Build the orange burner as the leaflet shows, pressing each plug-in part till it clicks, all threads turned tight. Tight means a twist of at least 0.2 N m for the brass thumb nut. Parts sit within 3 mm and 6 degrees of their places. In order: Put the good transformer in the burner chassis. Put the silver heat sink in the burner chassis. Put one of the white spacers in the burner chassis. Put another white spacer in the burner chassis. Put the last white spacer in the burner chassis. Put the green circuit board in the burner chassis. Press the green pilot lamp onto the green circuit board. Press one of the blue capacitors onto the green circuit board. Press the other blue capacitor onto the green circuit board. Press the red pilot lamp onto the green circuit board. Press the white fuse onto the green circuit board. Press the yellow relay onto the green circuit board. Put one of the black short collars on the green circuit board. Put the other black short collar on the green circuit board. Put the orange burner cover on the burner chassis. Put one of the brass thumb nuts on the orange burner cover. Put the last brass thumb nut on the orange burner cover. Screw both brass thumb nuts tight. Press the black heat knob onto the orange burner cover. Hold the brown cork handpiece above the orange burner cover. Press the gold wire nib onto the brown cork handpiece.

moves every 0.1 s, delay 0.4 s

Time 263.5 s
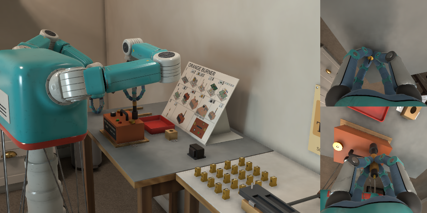C518 R474618646500600497502497400010t500490622i511500622m500513623r488500622e507572583 L419659724500600500578500437009t500507622i514500623m500484624r493500622e358572744

Ri469504476r531504476 Lt500509502i503500500m500497500r491500502
Ri469504476r531504476 Lm500501500
Ri469504476r531504476 Li499500500
Ri469504476r531504476 L499498501
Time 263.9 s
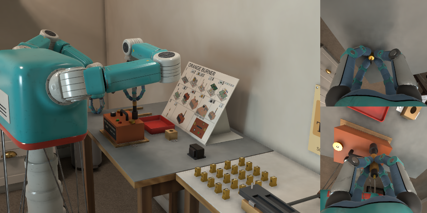C518 R474618646500600497502497400010t500490622i511500622m500513623r488500622e507572583 L419659724500600500578500437022t500515622i519500623m500479623r486500622e358572744

Ri469504476r531504476 L499498502r499500500
Ri469504476r531504476 L499499502
Ri469504476r531504476 L499499502
Ri469504476r531504476
Ri469504476r531504476
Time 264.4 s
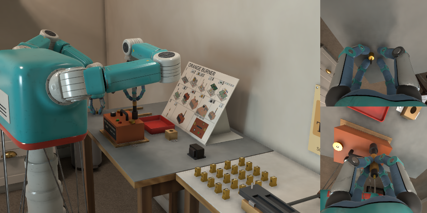C518 R474618646500600497502497400010t500490622i511500622m500513623r488500622e507572583 L419659724500600500578500437026t500519623i520500623m500480623r481500623e358572744

Ri469505476r531504476
Ri470505476r531505476
Ri470505476r531505476
Ri470505477r531505477
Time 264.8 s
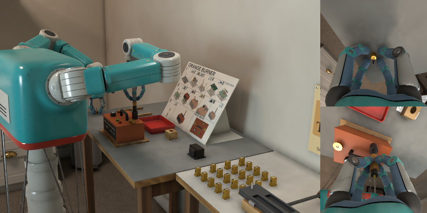C518 R474618646500600497502497400010t500490622i511500622m500513623r488500622e507572583 L419659725500600500578500437026t500519623i520500623m500480623r481500623e358572744

Ri470505477r531505477 Lt500496500i496500500m500504500r504500500
Ri470505477r531505477 Lt500495500m500505500r505500500
Ri470505477r531505477 L499499499t500495500i495500500m500505500
Ri470505477m500462464r531505476 Lt500495500i495500500m500505500r505500500
Ri470505477r531505476 Lt500495500i495500500m500505500r505500500
Ri470505477r531505477 Lt500495500i495500500m500505500r505500500
Ri470505477r531505477 Lt500495500i495500500m500506500r505500500
Ri470505477r531505477 Lt500498500i495500500m500502500r505500500
Ri470505477r531505477 Lt500496498i495500497m500506497r505500497
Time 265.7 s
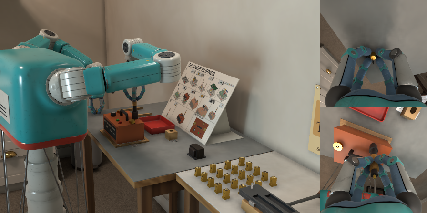C518 R474618646500600497502497400010t500490622i511500622m500513623r488500622e507572583 L419659725500600500578500437014t500513623i514500623m500485623r486500623e358572744

Ri470505477r531505477 Lt500489493i484500490m500517489r516500490
Ri470505477r531505477 Lt500482487i475500481m500526481r525500481
Ri470505477r531505477 Lt500480487i472500480m500528479r527500480
Ri470505477r531505477 Lt500481487i473500480
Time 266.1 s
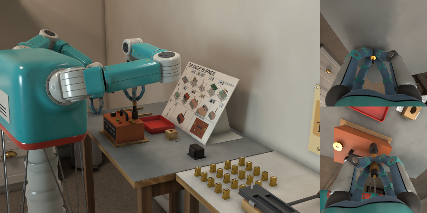C518 R474618646500600497502497400010t500490622i511500622m500513623r488500622e507572583 L419659725500600500578500437008t500510624i511500624m500488624r490500624e358572744

Ri470505478r531505477 Lt500482488r525500481
Ri470505478r531505477
Rt500520486i476504484m500468475r525504484 L500497498
Rt500507496i491502496m500487494r509502496 L504491492
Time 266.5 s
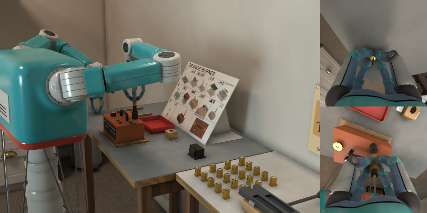C518 R474618646500600497502497400010t500490622i511500622m500513623r488500622e507572583 L419659725500600500578500437005t500508622i510500623m500489623r491500622e358572744

R500498500t500499500i501500500m500501500r499500500 L510483484
Rt500498500i502500500m500502500r498500500 L518476473
R499497499t500497499i503500499m500503499r497500499 L523471465
R499489498t500496499i503500499m500503499r497500499 L524469462
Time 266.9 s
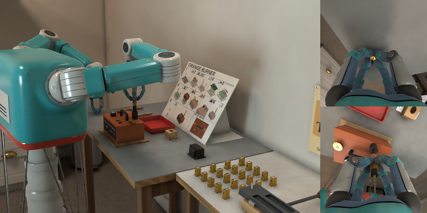C518 R474618646500600497502497400010t500489622i512500623m500513623r487500623e507572583 L420657724500600500578500437005t500508622i510500623m500489623r492500622e358572744

R501479497t500494501i505500500m500504500r495500500 L524470461
R506470491t500495501 L525470461e536485487
R512467482501500500500r497500501 L525470461
R518475472m500501500e505478467 L525470461m501528479r524499482
